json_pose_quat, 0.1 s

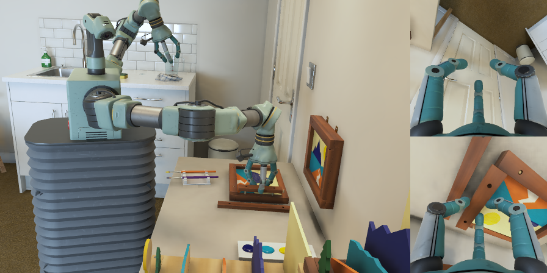R 536 -358 58, 0 1 -100, 28 96 1, 30, tips 0 -26 147, 18 12 145, -17 12 146. L 333 280 392, 40 8 -91, -70 67 -24, 47, tips 0 32 147, 27 -16 146, -27 -16 146. Base. Camera 79 -1412 593, 23 92 -31, 97 -23 4
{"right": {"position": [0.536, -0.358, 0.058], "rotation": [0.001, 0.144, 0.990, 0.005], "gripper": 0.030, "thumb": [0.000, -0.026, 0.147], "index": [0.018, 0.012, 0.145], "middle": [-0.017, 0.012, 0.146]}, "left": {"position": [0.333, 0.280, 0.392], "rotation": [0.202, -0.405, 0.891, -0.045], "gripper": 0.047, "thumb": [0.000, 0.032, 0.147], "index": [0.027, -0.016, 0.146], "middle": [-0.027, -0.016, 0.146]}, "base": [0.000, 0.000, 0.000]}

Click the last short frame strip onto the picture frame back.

{"right": {"position": [0.540, -0.345, 0.047], "rotation": [0.002, 0.143, 0.990, -0.006], "gripper": 0.015, "thumb": [0.000, -0.020, 0.145], "index": [0.015, 0.009, 0.144], "middle": [-0.014, 0.008, 0.144]}, "left": {"index": [0.027, -0.016, 0.147], "middle": [-0.027, -0.016, 0.147]}}
